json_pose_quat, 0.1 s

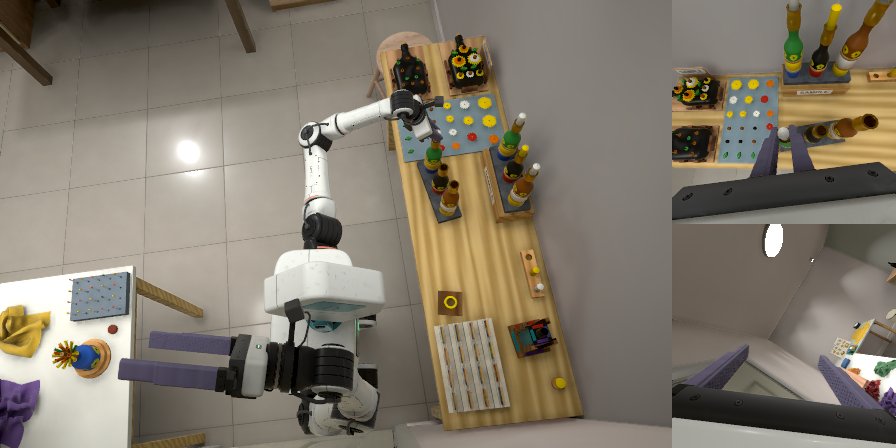R -106 -148 1023, -97 8 24, -20 36 -91, 128. L 401 590 269, 45 11 -89, 24 -97 0, 19. Base. Camera 224 -209 1694, -10 33 -94, 99 0 -10
{"right": {"position": [-0.106, -0.148, 1.023], "rotation": [0.664, -0.374, -0.490, 0.424], "gripper": 0.128}, "left": {"position": [0.401, 0.590, 0.269], "rotation": [0.030, -0.964, -0.117, -0.236], "gripper": 0.019}, "base": [0.000, 0.000, 0.000]}

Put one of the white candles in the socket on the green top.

{"right": {"position": [-0.105, -0.147, 1.023]}, "left": {"position": [0.401, 0.590, 0.256], "rotation": [0.027, -0.965, -0.117, -0.232], "gripper": 0.000}}
